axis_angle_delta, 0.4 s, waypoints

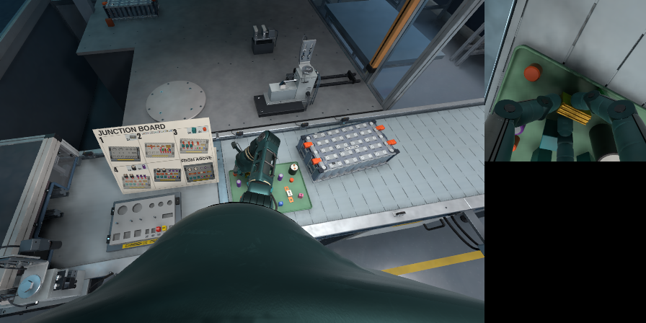R 496 -56 32, 0 0 -100, 5 -100 0, 16, tips 0 -15 152, 14 8 152, -15 9 153. Base. Camera 96 -5 843, 50 -4 -87, -8 -100 0

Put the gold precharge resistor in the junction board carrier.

position: 0.0 0.0 0.9; gripper: 0.0; thumb: 0.0 0.3 -0.2; index: -0.6 -0.3 -0.3; middle: 0.7 -0.4 -0.4
base: 0.0 0.0 0.0
